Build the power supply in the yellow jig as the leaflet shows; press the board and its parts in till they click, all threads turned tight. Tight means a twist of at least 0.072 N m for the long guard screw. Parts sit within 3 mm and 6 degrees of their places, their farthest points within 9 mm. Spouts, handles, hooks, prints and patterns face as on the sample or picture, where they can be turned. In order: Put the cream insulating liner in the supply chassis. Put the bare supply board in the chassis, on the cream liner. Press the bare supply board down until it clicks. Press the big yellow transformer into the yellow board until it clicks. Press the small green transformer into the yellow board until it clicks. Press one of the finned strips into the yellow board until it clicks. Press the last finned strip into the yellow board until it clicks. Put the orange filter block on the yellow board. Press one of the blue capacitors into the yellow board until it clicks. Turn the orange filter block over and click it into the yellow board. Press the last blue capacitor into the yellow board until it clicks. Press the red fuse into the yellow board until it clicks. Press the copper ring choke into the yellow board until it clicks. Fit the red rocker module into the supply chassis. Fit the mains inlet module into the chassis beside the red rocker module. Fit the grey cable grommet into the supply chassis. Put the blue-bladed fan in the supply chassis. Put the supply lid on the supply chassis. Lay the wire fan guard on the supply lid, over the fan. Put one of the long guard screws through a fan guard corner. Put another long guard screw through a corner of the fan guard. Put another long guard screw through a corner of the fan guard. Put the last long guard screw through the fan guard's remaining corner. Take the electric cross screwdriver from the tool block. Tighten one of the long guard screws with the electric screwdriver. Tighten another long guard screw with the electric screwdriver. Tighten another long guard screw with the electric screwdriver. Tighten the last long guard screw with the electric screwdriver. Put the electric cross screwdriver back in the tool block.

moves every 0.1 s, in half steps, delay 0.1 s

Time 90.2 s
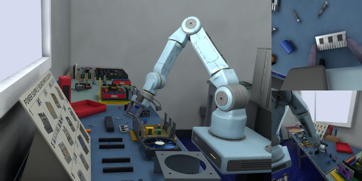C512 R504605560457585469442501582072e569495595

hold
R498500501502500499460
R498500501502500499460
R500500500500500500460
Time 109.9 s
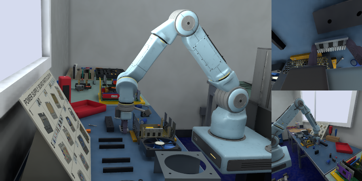C512 R492605509501600500487500599068e542491517

R503432514500498500500
R502436517500496500500
R503450516
R503466514500498500500
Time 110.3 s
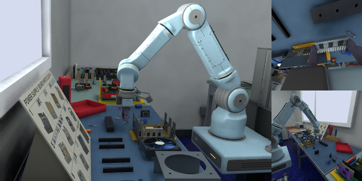C512 R492592512500600500485500599068e550485521

R502472523502494499500
R506472539500492500500
R510492562500490500500
R511518582499486498500
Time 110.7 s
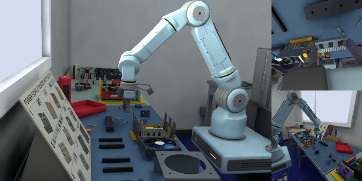C512 R493586519500600500481500598068e554481524

R511542588500484500500
R513554587500484500500
R512554579500486500500
R510550571502488499500
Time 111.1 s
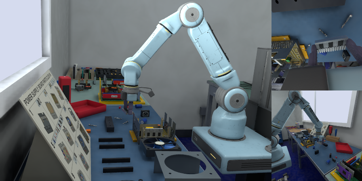C512 R496595537501600499469501595068e551482534

R508542558503490501500
R508534543501492502500
R505528524500496500500
R502522508
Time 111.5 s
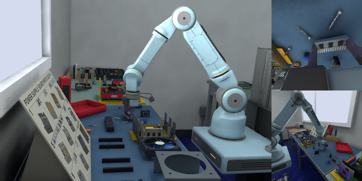C512 R498603548501600500463500593068e547486541

R498512501
R500504500
hold
hold
R500502500500500500510
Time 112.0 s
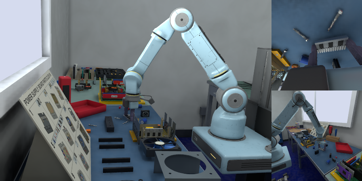C512 R498606549501600500463500593068e545488542

hold
hold
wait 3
R501500497
R501496497498500501500
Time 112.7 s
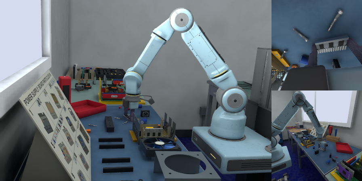C512 R498606549501600500463500593072e544488542

R501478497498500505500
R500462500494500512500
R503458501492498520500
R504464503488500526500
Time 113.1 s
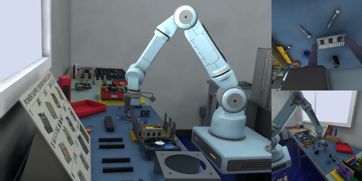C512 R499601548495600497462501593072e549485543

R505472502486500531500
R504474503484500532500
R504478503487500528500
R503480501488500526500
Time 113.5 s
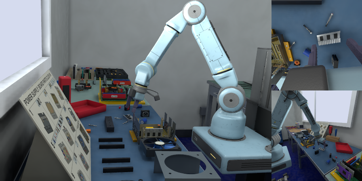C512 R499594549473595488462501592072e560479552

R504482500491500522500
R504484503493500517500
R503490501494500512500
R500496500
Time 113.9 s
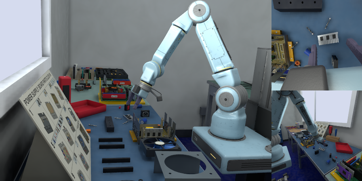C512 R500591549459589483462500592072e568478564

hold
hold
hold
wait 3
R499522503
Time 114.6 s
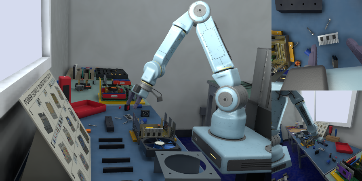C512 R500590549458589482462500592072e569479567

R499544503500502500500
R499556503
R502554499
R500542500
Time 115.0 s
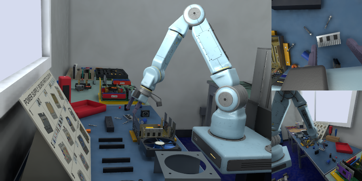C512 R500597549458589482463501593072e563483571

R500528500e480524527
R501516502e493516521
Re499506507
R498500501
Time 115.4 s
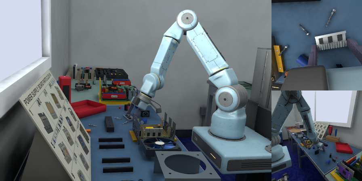C512 R500605550458589482463501593072e558488577

hold
hold
R500500500500500500460
R500500500500500500460
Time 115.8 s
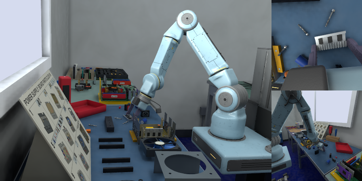C512 R500605550458589483463500593072e558489577

R500500500500500500460
R500498500500500500490
R500498500498500501490
R500500500498500501490
